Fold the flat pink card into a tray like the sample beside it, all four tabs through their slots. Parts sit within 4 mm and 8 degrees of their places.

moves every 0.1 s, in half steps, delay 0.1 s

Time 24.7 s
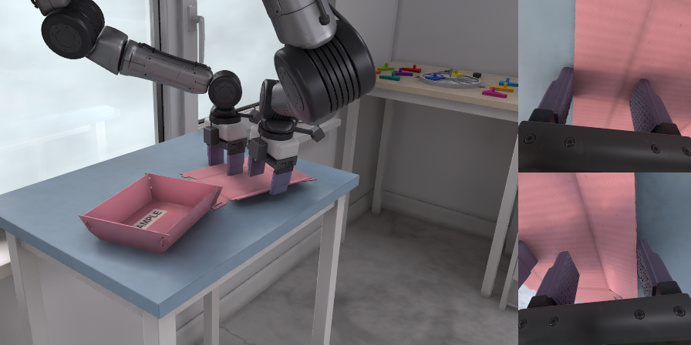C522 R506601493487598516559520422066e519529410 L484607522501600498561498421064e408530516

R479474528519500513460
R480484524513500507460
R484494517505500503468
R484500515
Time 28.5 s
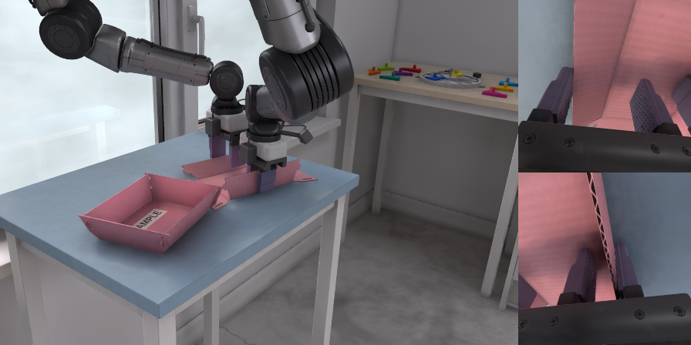C522 R503607497497600504561505421024e515531420 L485601521502600497561496421066e406531516

L480534522
L488530516500500500500
L505516495
L515502479499500498500
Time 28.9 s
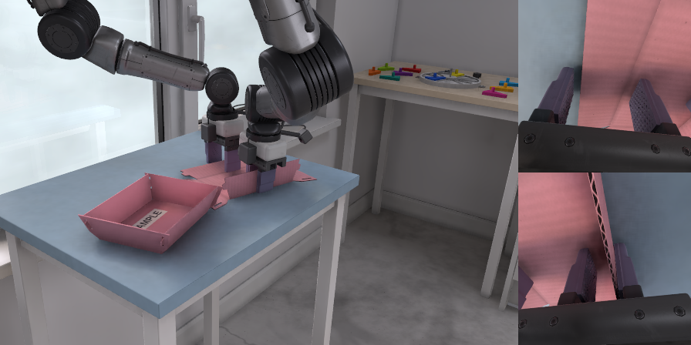C522 R503607497497600504561505421023e515531420 L482607524503600496561495421064e405531517

L515486479490500491500
R498504500501500502500 L510472486481500485500e476500513
R498498500514500510500 L510462484474500481500
R499492498526500519500 L513462481472500479460
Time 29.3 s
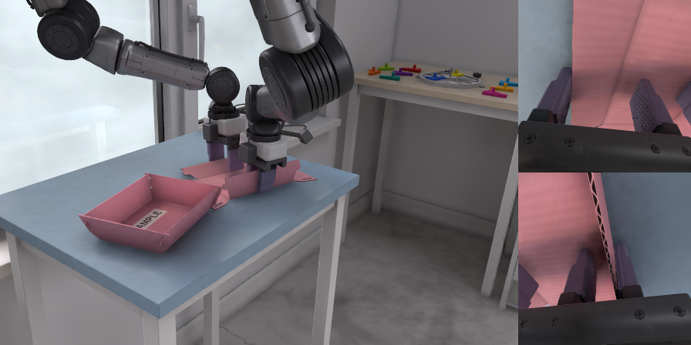C522 R503607497497600504561505421023e515531420 L484604521508599490561488422065e404531517

R501486496531500524500 L516468475478500482460
R500484500531500524500 L519476474483500486460
R499488504521500515500 L518484478
L515490481497500497460
